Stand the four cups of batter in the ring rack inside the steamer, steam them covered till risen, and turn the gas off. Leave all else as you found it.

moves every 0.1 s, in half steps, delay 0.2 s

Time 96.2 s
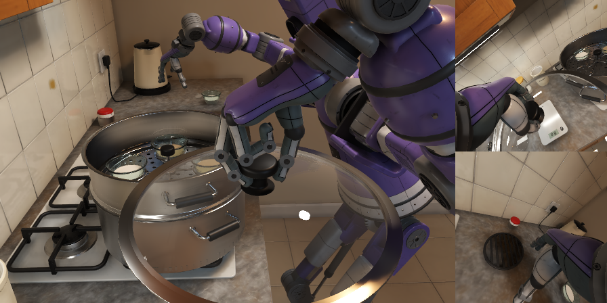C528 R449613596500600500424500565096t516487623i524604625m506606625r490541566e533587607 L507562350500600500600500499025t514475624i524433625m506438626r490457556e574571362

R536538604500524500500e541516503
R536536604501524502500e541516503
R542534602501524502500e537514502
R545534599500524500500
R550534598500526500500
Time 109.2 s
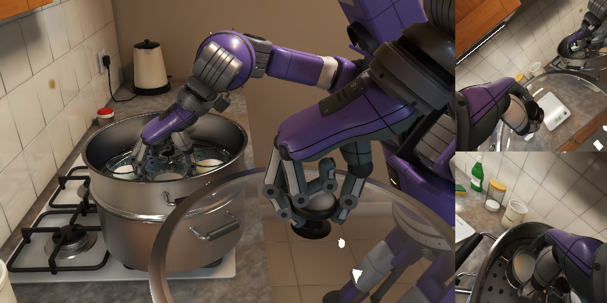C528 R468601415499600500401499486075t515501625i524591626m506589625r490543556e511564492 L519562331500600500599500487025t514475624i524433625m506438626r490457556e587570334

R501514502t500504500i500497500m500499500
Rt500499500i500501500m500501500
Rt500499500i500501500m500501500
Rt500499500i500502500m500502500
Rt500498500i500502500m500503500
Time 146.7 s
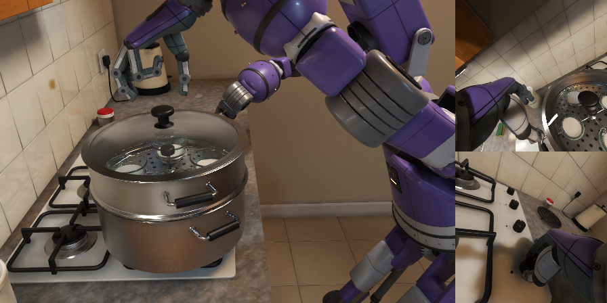C528 R481651539499600500420499560026t515528624i524568625m507570625r490543556e554590577 L470554403500600500599500514064t515493625i524414626m507414625r490460566e544548369

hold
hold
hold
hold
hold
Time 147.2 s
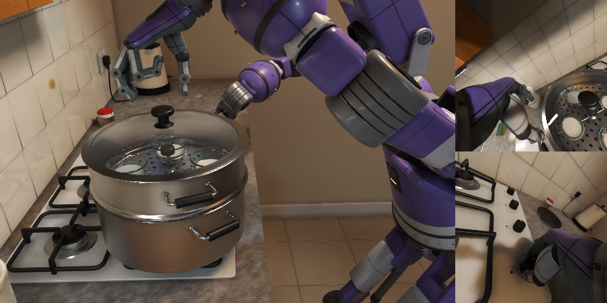C528 R481651539499600500420499560026t515528624i524568625m507570625r490543556e554590577 L470554403500600500599500514064t515493625i524414626m507414625r490460566e544548369

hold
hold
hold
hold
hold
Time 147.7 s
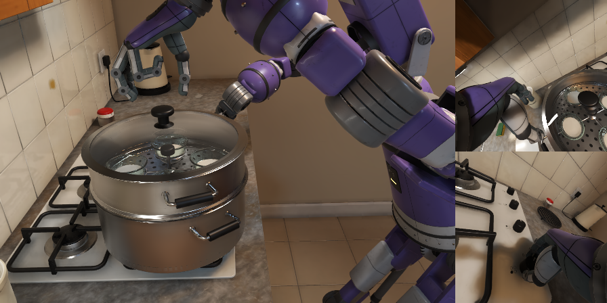C528 R481651539499600500420499560026t515528624i524568625m507570625r490543556e554590577 L470554403500600500599500514064t515493625i524414626m507414625r490460566e544548369

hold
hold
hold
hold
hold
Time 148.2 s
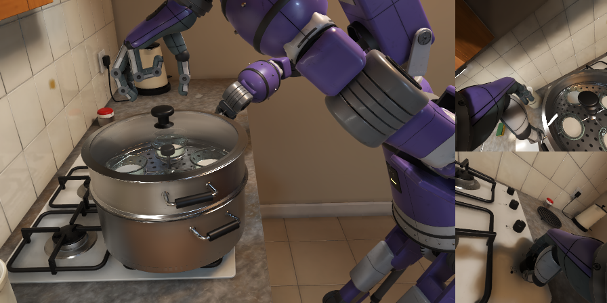C528 R481651539499600500420499560026t515528624i524568625m507570625r490543556e554590577 L470554403500600500599500514064t515493625i524414626m507414625r490460566e544548369

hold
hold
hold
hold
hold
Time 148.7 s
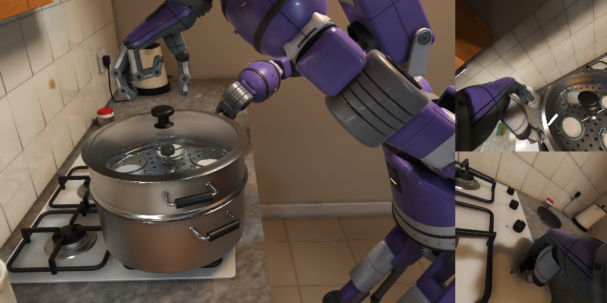C528 R481651539499600500420499560026t515528624i524568625m507570625r490543556e554590577 L470554403500600500599500514064t515493625i524414626m507414625r490460566e544548369

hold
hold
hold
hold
Rt503527490i497484495
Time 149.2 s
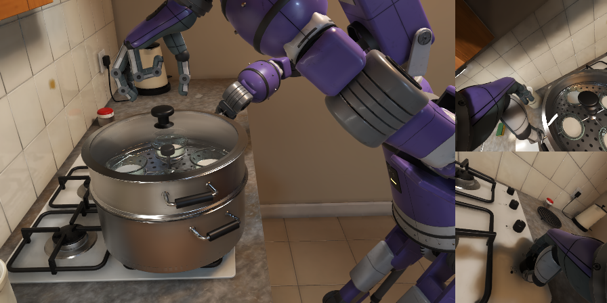C528 R481651539499600500420499560026t515528624i524568625m507570625r490543556e554590577 L470554403500600500599500514064t515493625i524414626m507414625r490460566e544548369

hold
hold
hold
hold
hold
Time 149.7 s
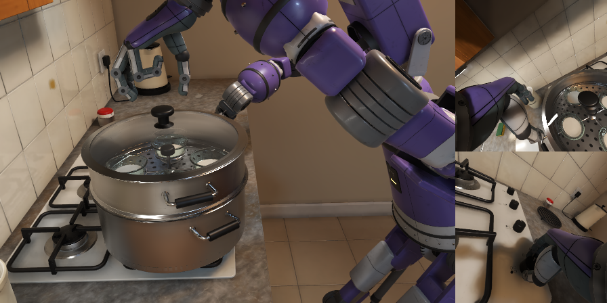C528 R481651539499600500420499560026t515528624i524568625m507569625r490543556e554590577 L470554403500600500599500514064t515493625i524414626m507414625r490460566e544548369

hold
hold
hold
hold
hold
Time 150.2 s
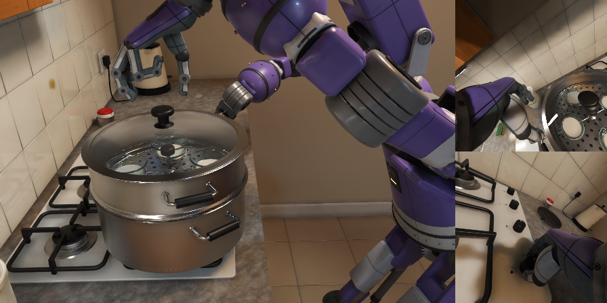C528 R481651539499600500420499560026t515528624i524568625m507569625r490543556e554590577 L470554403500600500599500514064t515493625i524414626m507414625r490460566e544548369

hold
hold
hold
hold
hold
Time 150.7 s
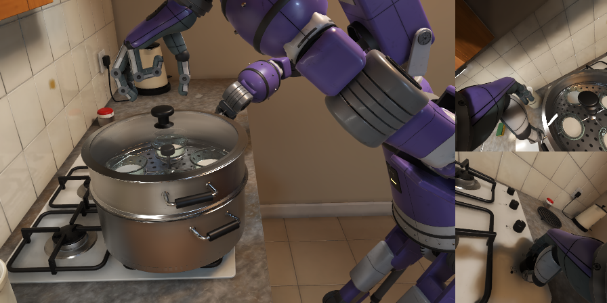C528 R481651539499600500420499560026t515528624i524568625m507569625r490543556e554590577 L470554403500600500599500514064t515493625i524414626m507414625r490460566e544548369

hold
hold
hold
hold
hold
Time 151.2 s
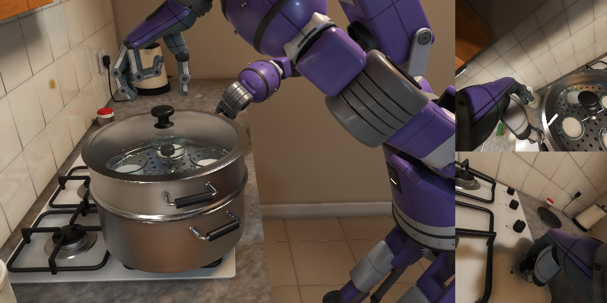C528 R481651539499600500420499560026t515528624i524568625m507569625r490543556e554590577 L470554403500600500599500514064t515493625i524414626m507414625r490460566e544548369

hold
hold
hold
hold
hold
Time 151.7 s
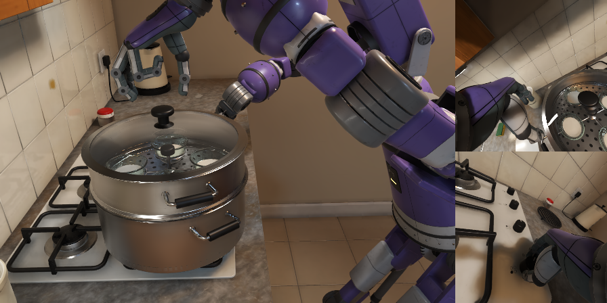C528 R481651539499600500420499560026t515528624i524568625m507569625r490543556e554590577 L470554403500600500599500514064t515493625i524414626m507414625r490460566e544548369

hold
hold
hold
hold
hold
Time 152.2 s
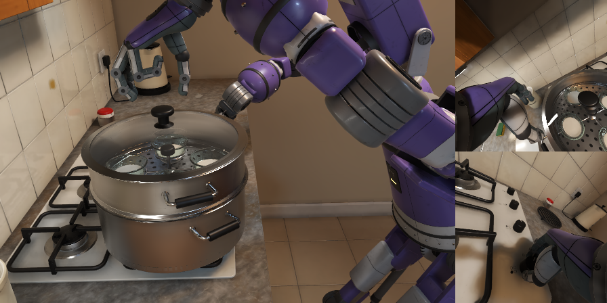C528 R481651539499600500420499560026t515528624i524568625m507569625r490543556e554590577 L470554403500600500599500514064t515493625i524414626m507414625r490460566e544548369

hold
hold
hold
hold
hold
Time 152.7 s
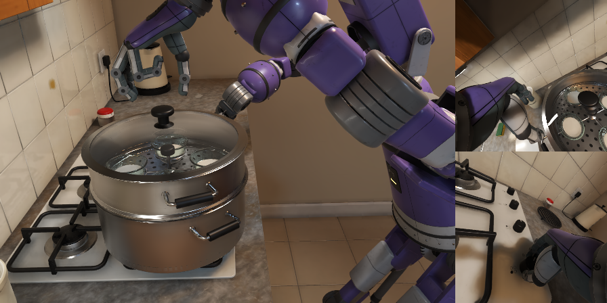C528 R481651539499600500420499560026t515528624i524568625m507569625r490543556e554590577 L470554403500600500599500514064t515493625i524414626m507414625r490460566e544548369

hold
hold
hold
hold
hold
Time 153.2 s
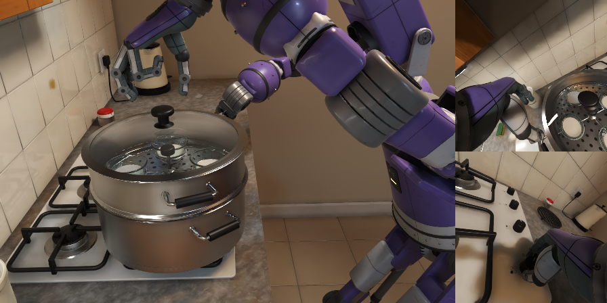C528 R481651539499600500420499560026t515528624i524568625m507569625r490543556e554590577 L470554403500600500599500514064t515493625i524414626m507414625r490460566e544548369

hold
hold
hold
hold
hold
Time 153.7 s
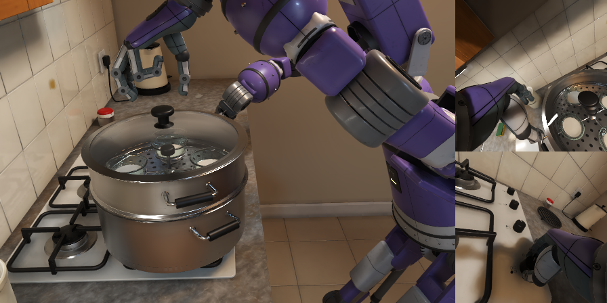C528 R481651539499600500420499560026t515528624i524568625m507569625r490543556e554590577 L470554403500600500599500514064t515493625i524414626m507414625r490460566e544548369

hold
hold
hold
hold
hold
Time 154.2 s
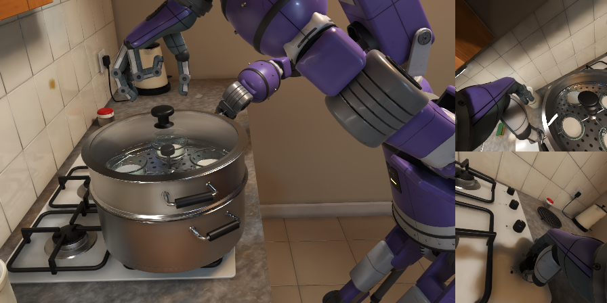C528 R481651539499600500420499560026t515528624i524568625m507569625r490543556e554590577 L470554403500600500599500514064t515493625i524414626m507414625r490460566e544548369

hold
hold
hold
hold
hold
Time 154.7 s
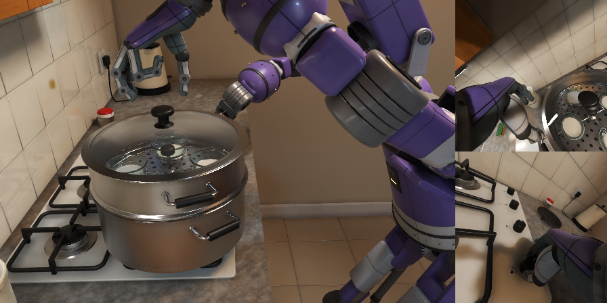C528 R481651539499600500420499560026t516528624i524568625m507569625r490543556e554590577 L470554403500600500599500514064t515493625i524414626m507414625r490460566e544548369

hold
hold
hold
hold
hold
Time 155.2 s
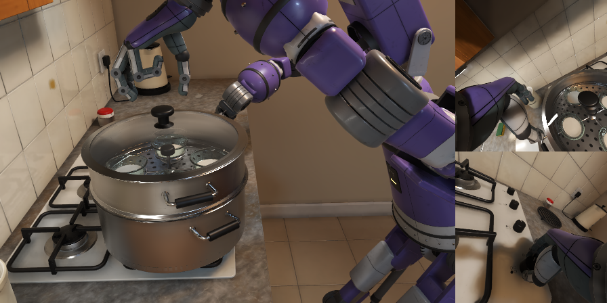C528 R481651539499600500420499560026t516528624i524568625m507569625r490543556e554590577 L470554403500600500599500514064t515493625i524414626m507414625r490460566e544548369

Rt502527490i498485496m500489497
hold
hold
hold
hold
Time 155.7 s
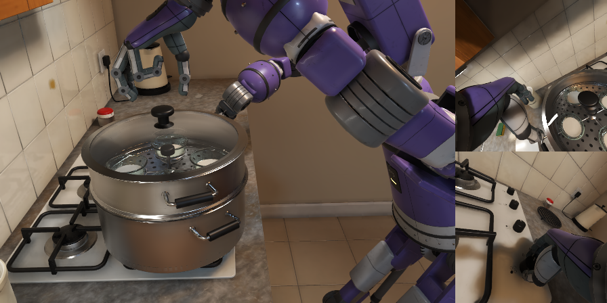C528 R481651539499600500420499560026t516528624i524568625m507570625r490543556e554590577 L470554403500600500599500514064t515493625i524414626m507414625r490460566e544548369

hold
hold
hold
hold
hold
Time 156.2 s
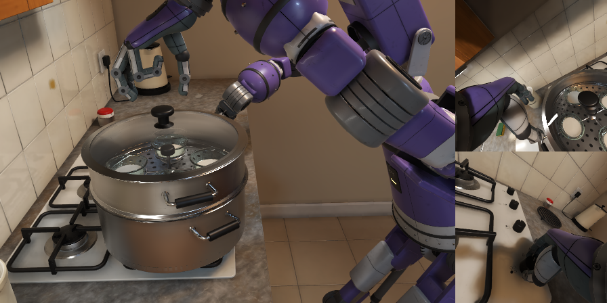C528 R481651539499600500420499560026t516528624i524568625m507570625r490543556e554590577 L470554403500600500599500514064t515493625i524414626m507414625r490460566e544548369

hold
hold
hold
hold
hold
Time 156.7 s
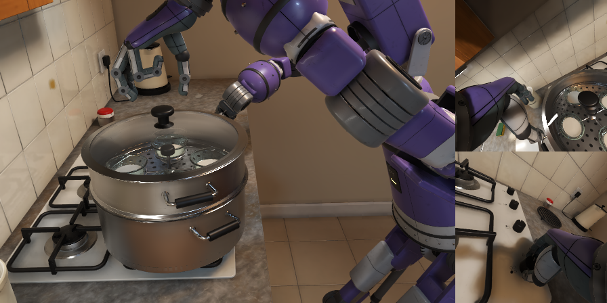C528 R481651539499600500420499560026t516528624i524568625m507570625r490543556e554590577 L470554403500600500599500514064t515493625i524414626m507414625r490460566e544548369

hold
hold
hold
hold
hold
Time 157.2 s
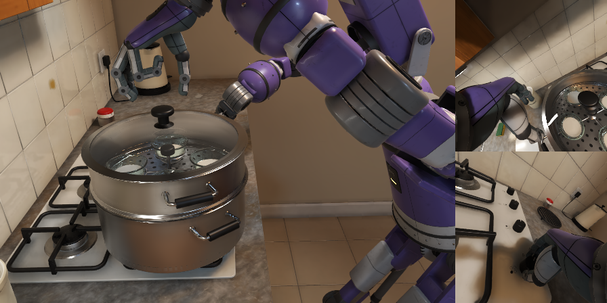C528 R481651539499600500420499560026t516528624i524568625m507570625r490543556e554590577 L470554403500600500599500514064t515493625i524414626m507414625r490460566e544548369

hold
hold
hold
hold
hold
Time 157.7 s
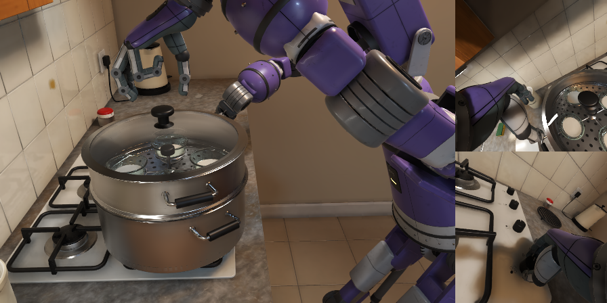C528 R481651539499600500420499560026t516528624i524568625m507570625r490543556e554590577 L470554403500600500599500514064t515493625i524414626m507414625r490460566e544548369

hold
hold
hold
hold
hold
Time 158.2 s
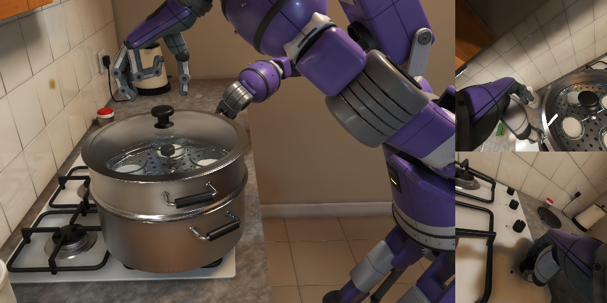C528 R481651539499600500420499560026t516528624i524568625m507570625r490543556e554590577 L470554403500600500599500514064t515493625i524414626m507414625r490460566e544548369

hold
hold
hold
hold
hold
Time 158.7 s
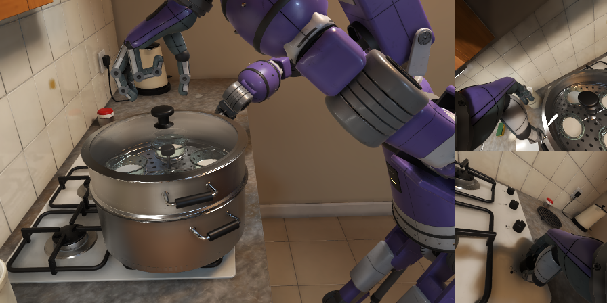C528 R481651539499600500420499560026t516528624i524568625m507570625r490543556e554590577 L470554403500600500599500514064t515493625i524414626m507414625r490460566e544548369

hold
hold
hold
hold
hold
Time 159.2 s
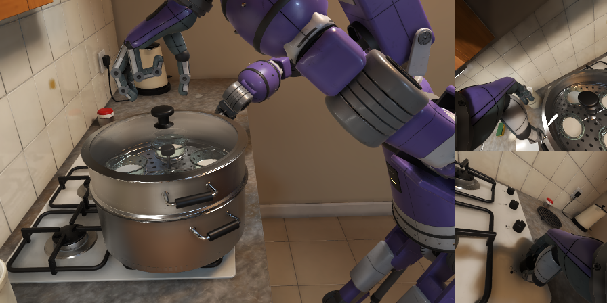C528 R481651539499600500420499560026t516528624i524568625m507570625r490543556e554590577 L470554403500600500599500514064t515493625i524414626m507414625r490460566e544548369

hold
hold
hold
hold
Rm499488496
